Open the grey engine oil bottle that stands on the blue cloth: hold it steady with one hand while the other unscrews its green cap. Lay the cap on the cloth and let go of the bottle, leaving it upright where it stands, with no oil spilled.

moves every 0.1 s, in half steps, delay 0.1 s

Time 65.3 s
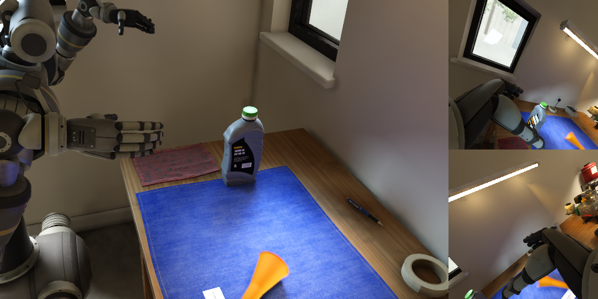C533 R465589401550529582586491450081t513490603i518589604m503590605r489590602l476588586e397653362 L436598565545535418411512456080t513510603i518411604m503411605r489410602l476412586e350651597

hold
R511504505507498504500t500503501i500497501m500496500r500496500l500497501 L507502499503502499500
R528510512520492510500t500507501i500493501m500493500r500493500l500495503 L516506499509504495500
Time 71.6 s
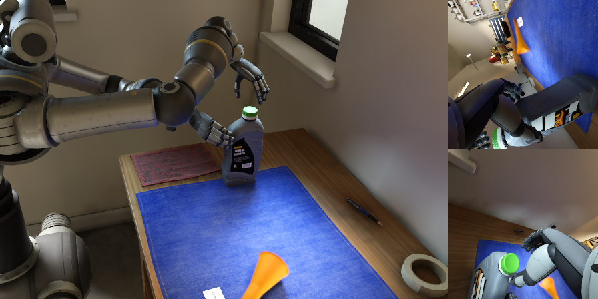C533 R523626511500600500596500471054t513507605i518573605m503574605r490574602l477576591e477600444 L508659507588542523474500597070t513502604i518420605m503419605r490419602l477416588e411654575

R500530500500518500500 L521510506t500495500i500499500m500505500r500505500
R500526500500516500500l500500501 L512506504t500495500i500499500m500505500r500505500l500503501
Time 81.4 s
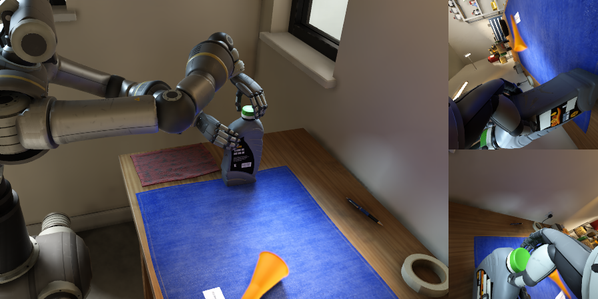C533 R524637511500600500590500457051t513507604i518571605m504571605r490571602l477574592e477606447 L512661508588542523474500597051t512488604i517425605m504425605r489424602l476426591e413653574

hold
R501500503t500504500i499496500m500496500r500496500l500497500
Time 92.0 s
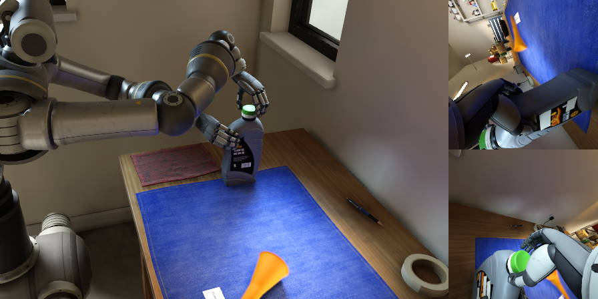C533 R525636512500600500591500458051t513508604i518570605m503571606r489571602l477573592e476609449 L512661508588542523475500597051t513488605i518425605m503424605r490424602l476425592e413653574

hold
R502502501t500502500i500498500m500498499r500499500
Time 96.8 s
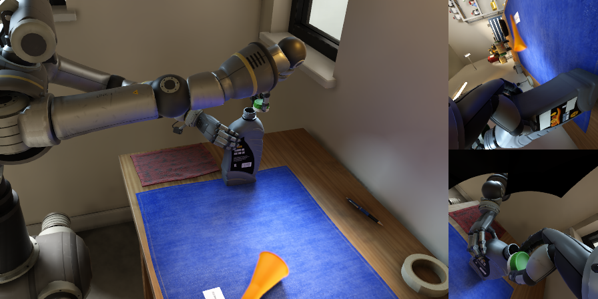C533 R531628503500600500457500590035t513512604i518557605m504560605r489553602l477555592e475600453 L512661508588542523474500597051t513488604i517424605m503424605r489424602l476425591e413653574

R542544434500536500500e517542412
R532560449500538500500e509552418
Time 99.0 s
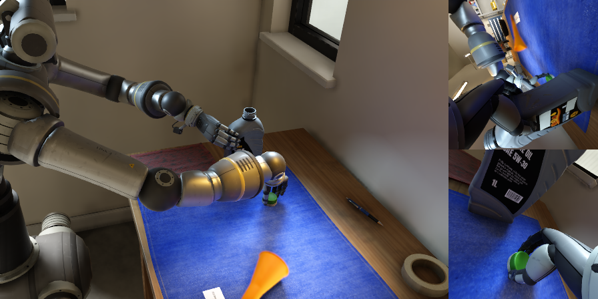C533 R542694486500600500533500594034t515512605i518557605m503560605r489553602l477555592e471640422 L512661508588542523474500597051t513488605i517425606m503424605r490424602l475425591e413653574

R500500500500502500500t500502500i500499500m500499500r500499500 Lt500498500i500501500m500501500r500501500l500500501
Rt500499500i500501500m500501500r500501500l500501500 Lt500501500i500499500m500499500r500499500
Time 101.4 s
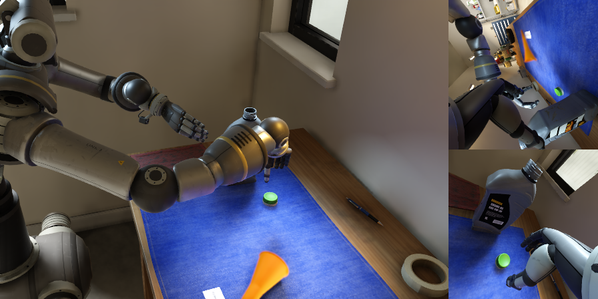C533 R539664476500600500534500594059t513504605i518575606m503575606r489575602l477576591e471628407 L488650502588542523474500597080t513510603i518414605m503411605r489410602l476412586e407656577

hold
hold
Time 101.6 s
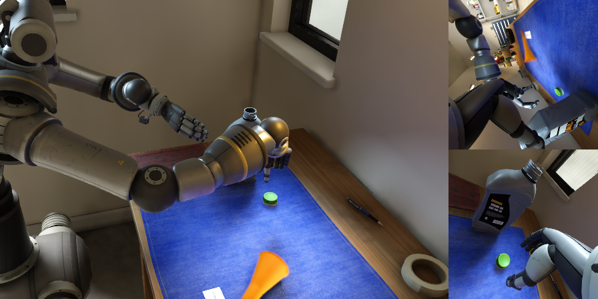C533 R539664476500600500534500594059t513504605i518575606m503575606r489575602l477576591e471628407 L488649502588542523474500597080t513510603i518414605m503411605r489410602l476412586e407656577

hold
hold
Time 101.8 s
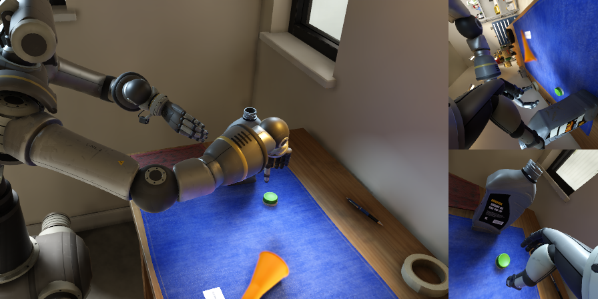C533 R539664476500600500534500594059t513504605i518575606m503575606r489575602l477576591e471628407 L488650502588542523474500597080t513510603i518414605m503411605r489410602l476412586e407656577

hold
hold
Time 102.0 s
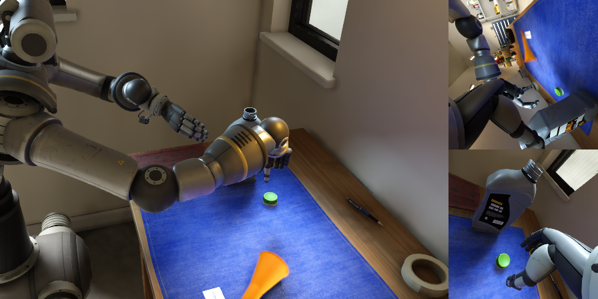C533 R539664476500600500534500594059t513504605i518575606m503575606r489575602l477576591e471628407 L488650502588542523474500597080t513510603i518414605m503411605r489410602l476412586e407656577

hold
Li500497499
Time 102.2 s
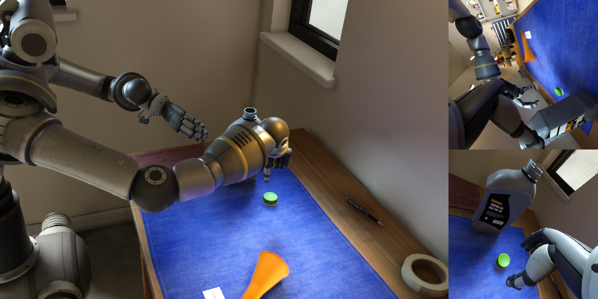C533 R539664476500600500534500594059t513504605i518575606m503575606r489575602l477576591e471628407 L488650502588542523474500597080t513510603i518414605m503411605r489410602l476412586e407656577

hold
hold
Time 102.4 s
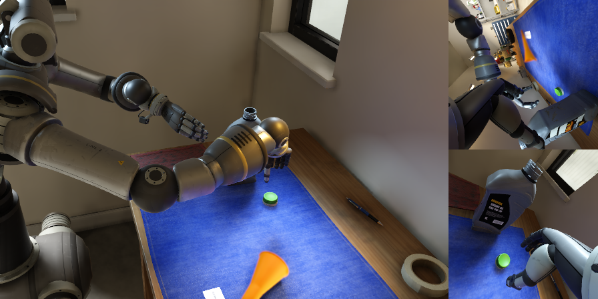C533 R539664476500600500534500594059t513504605i518575606m503575606r489575602l477576591e471628407 L488650502588542523474500597080t513510603i518414605m503411605r489410602l476412586e407656577

hold
hold
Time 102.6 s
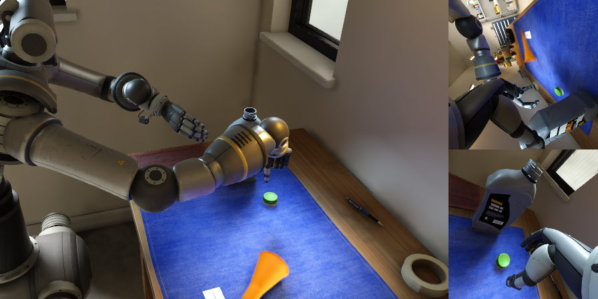C533 R539664476500600500534500594059t513504605i518575606m503575606r489575602l477576591e471628407 L488650502588542523474500597080t513510603i518413605m503411605r489410602l476412586e407656577

done
